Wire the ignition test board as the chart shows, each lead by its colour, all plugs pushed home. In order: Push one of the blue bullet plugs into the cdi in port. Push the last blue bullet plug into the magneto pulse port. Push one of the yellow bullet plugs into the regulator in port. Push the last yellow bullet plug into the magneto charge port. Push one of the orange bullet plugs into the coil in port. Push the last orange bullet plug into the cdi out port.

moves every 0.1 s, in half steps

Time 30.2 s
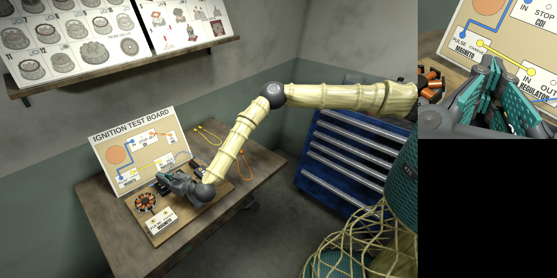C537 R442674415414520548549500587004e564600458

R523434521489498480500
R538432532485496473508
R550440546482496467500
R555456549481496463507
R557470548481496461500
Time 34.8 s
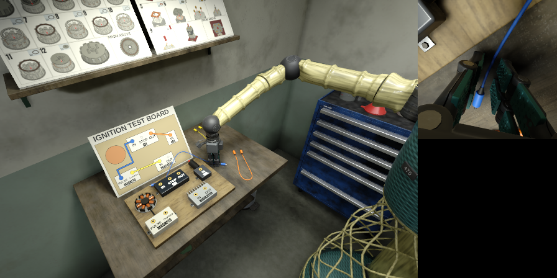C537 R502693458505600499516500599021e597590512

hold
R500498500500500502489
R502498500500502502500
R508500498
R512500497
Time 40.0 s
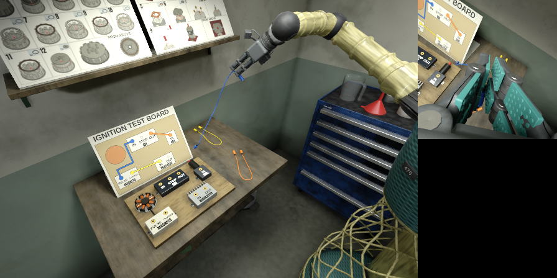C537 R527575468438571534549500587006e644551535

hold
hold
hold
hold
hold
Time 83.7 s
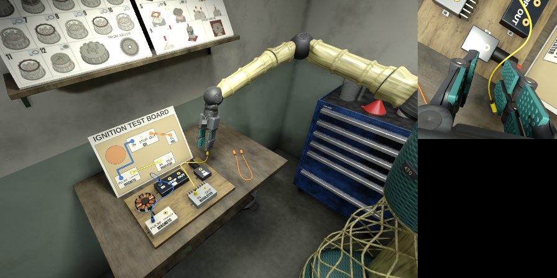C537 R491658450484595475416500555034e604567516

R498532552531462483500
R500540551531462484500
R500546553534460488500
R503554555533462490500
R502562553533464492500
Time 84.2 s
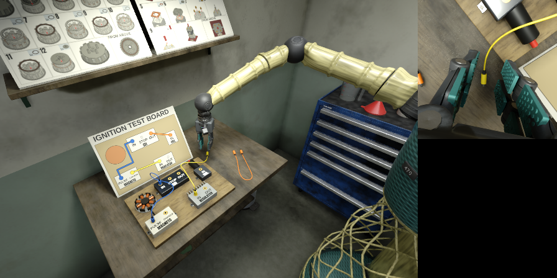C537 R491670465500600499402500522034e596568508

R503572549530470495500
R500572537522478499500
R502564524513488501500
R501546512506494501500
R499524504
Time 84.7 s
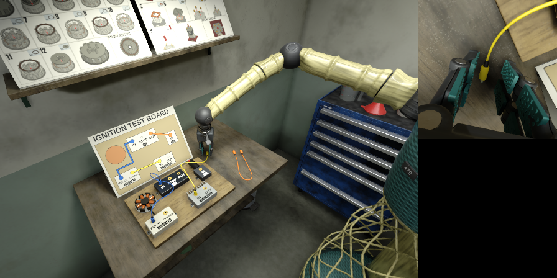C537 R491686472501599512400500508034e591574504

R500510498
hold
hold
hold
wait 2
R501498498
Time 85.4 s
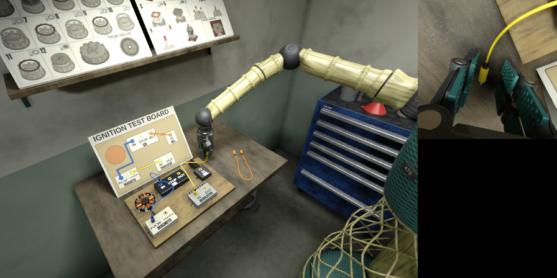C537 R491686472501599512400500508034e590575504

hold
hold
R501508498500496500500
R503518497500492500493
R505522497500492500500
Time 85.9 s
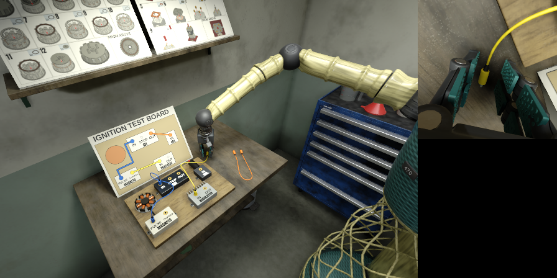C537 R492688472501599512400500505030e590575504

R504520499500494500494
R502518500
R500516500
R500512498
R500506498
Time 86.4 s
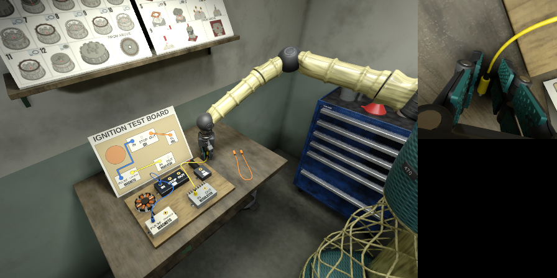C537 R492693472500599512400500502024e590578504

R500506498
hold
hold
R501506498500500502476
hold
hold
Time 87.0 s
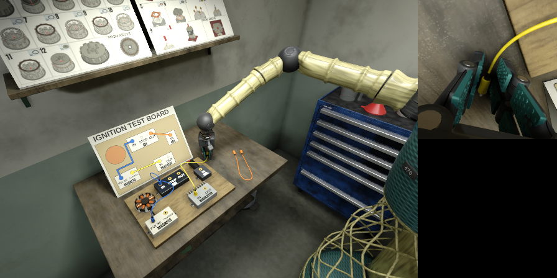C537 R492693471500599512400500502012e590578504

hold
R498504500
hold
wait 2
R499476496
R498446492498502500500
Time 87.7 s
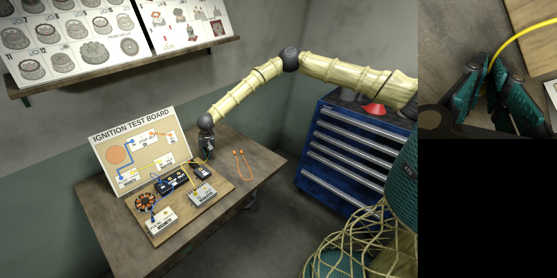C537 R492692471500599512400500502012e590577504

R492414481494510499500
R486402468488518501500
R478404458482528502500
R475418455476536504500
R473432453472540504500
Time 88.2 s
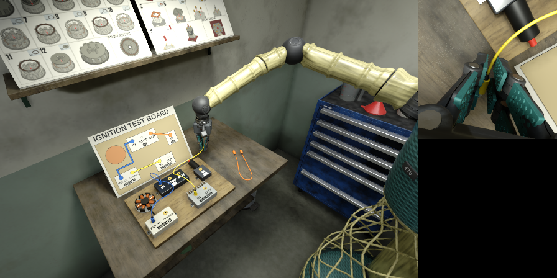C537 R488668463499600500402499522012e593568505

R472440451471542509500
R472450449474542510500
R474456449474542512500
R474462449473544517500
R476466448474544519500
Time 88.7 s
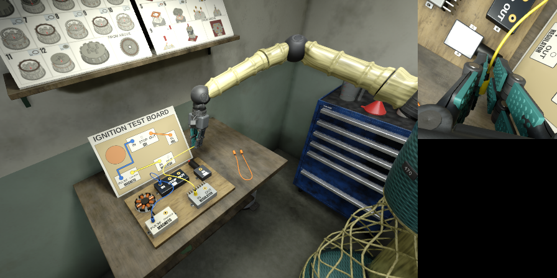C537 R480655450485596479419500558012e595566507

R478470450476544520500
R476474450479544523500
R477476448481544525500
R479480447483544524500
R483484453487540524500e495438470
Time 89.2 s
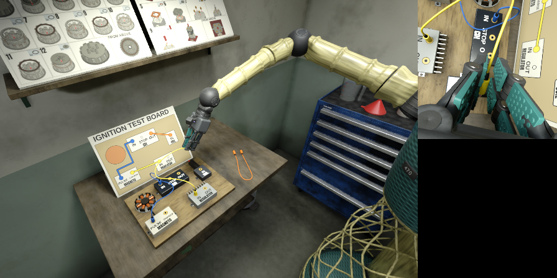C537 R474649436456586474449500586012e598560507

R486490458490534521500e491434461
R489490462492530520500e488458468
R489492463494528518500e487488480
R489496463494530518500e484504483
R488498460494532520500
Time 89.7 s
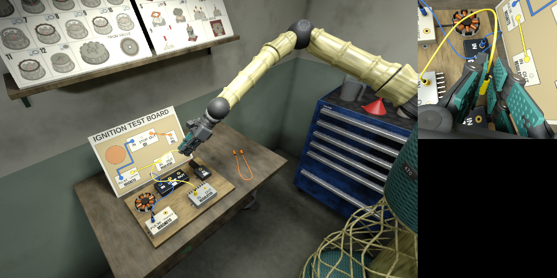C537 R470646427435575484476500597011e594551500

R485496452496536526500
R483494444497540530500
R481498439499544531500
R479502437501546531500
R478506433505546530500
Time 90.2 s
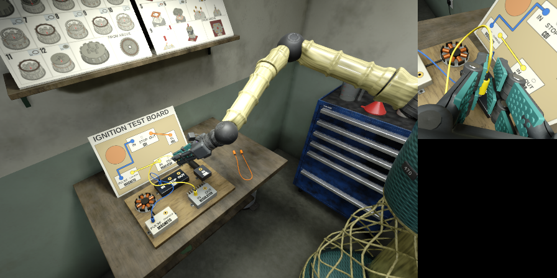C537 R465646412418556511513500599011e582563490

R478508431507546529500
R479512427509546529500
R478518425511544528500
R476526423514544525500
R476532423516544523500
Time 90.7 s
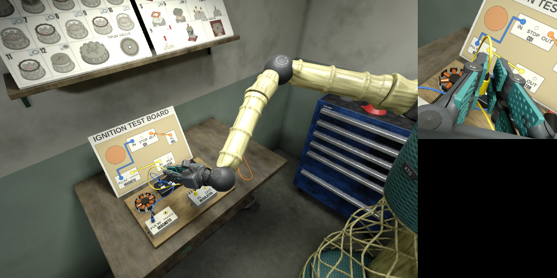C537 R458649394418533547550501586011e564575456

R475544422517542521500
R476554425517538519500
R481564435513528513500
R486570450508516508500
R492562473
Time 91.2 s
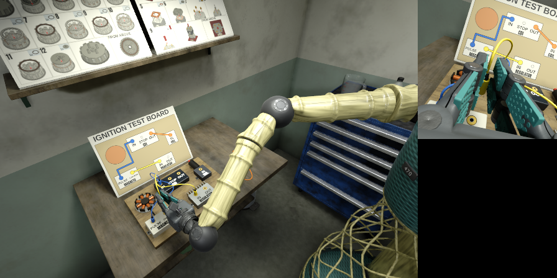C537 R452664376432514572573501568011e558599417

R498546490
R500524500500500498500
R502510500
hold
hold
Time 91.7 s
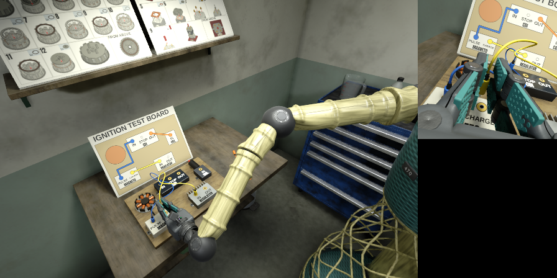C537 R452670374432514572573501568011e558604413

hold
hold
hold
R500500502
hold
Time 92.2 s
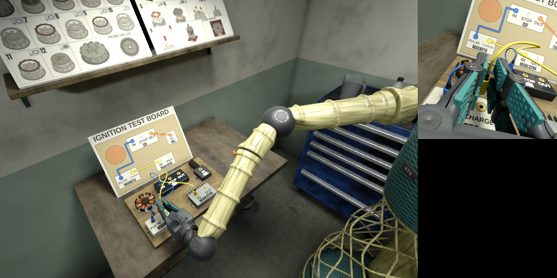C537 R452670375433514573573500568011e558604413

hold
hold
R507508503
R514516507
R510518506
R502516501
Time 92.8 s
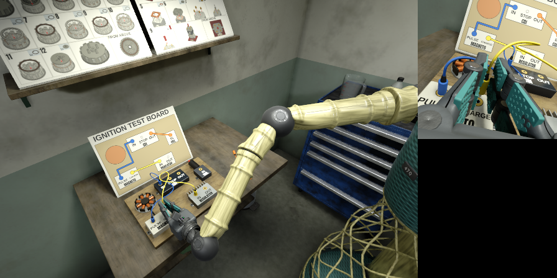C537 R453673376432514572573501568011e558605415

R500514500
R501514498
R502512500
R502512500
R502514500
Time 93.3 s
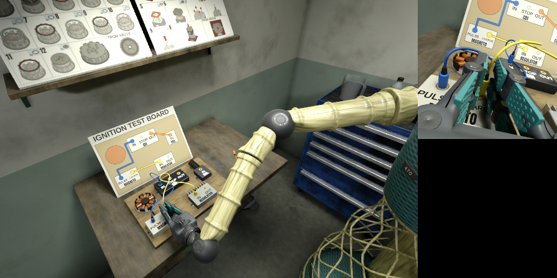C537 R453676376432514572573501568011e559607414

R502518500
R502520500
R502522500
R500522500
hold
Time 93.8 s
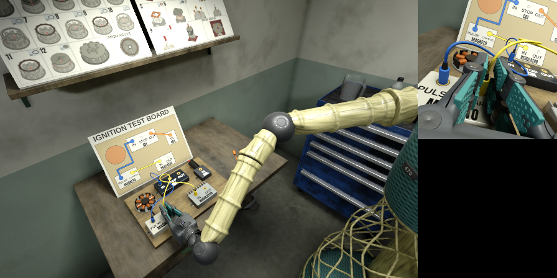C537 R454678376432512573573501568011e559609412

hold
R500508500
R502502500497500497512
R502500500
hold
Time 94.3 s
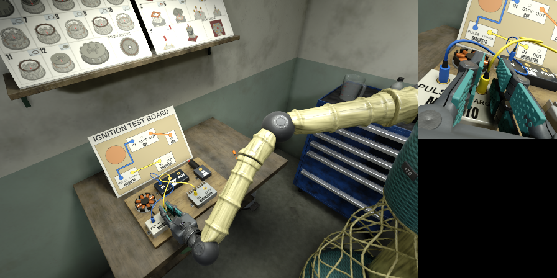C537 R454678376433513573573500568024e559609413

hold
R501498498
R510496489
R521492477
R534482463
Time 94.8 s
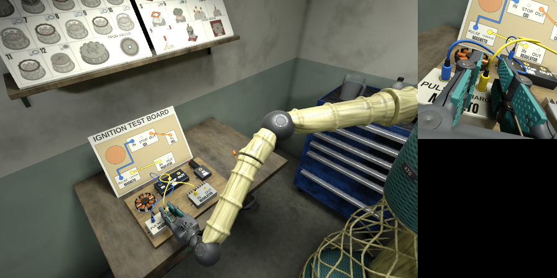C537 R456677373433514572573501568024e559608413

R541472457
R532456468500500498500
R524442488494502493500
R528426522484502483500
R535420551471502474500
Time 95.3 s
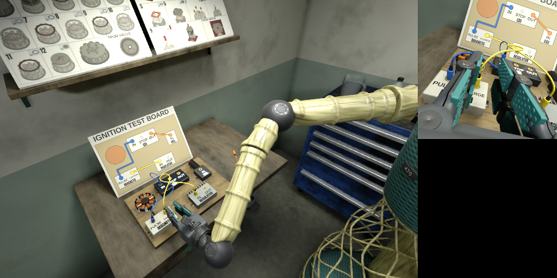C537 R465665368434522571573500568024e558597419

R538428573466502469500
R540448583463500464500
R539466585460500462500
R537476586458502463500
R535484586458502461500
